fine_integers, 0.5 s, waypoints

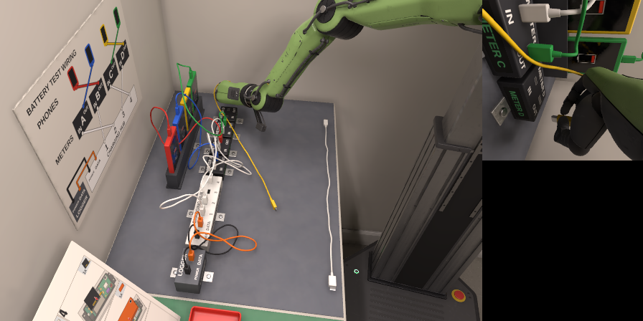R -210 -710 61, -81 -20 -56, 17 -98 10, 0, tips 17 36 106, 19 55 108, 7 45 64, -10 42 56. Base. Camera 749 -415 824, -66 -18 -73, -26 96 0
-20965,-70965,6147,26276,1517,-13783,0,1652,3583,10635,1896,5528,10812,662,4484,6356,-1021,4202,5585,0,0,0

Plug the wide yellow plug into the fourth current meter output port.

-27839,-70871,6013,26660,814,-14087,0,1887,4408,10214,2051,4649,10286,663,4486,6348,-1019,4206,5581,2,0,6
